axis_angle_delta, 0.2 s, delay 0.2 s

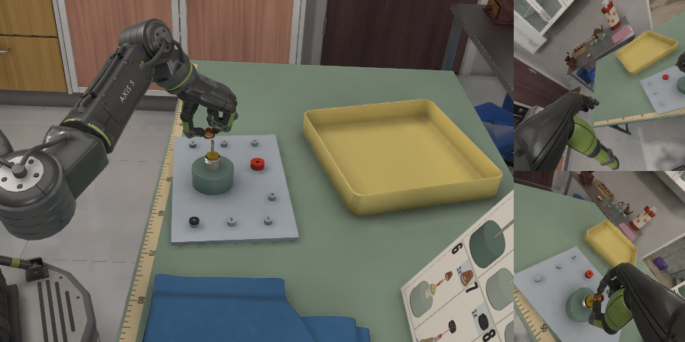R 504 -269 110, 1 0 -100, 100 2 1, 9, tips 18 27 108, 19 57 109, 6 45 63, -10 42 56, -22 42 51. L 426 36 320, 0 0 -100, -100 0 0, 96, tips 15 12 123, 21 -106 124, 4 -106 125, -13 -107 122, -28 -104 102. Base. Camera 241 -1106 674, 31 75 -59, 93 -36 4

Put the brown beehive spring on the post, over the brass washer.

right position: 0.4 -0.3 -0.6; gripper: 0.0; thumb: 0.0 0.3 -0.3; index: 0.0 -0.8 -0.4; middle: 0.0 0.0 0.1; ring: 0.0 0.0 0.1; little: 0.1 0.0 0.0
left position: 0.0 0.0 0.0; rotation: -0.97 -0.24 0.09 0.1
base: 0.0 0.0 0.0
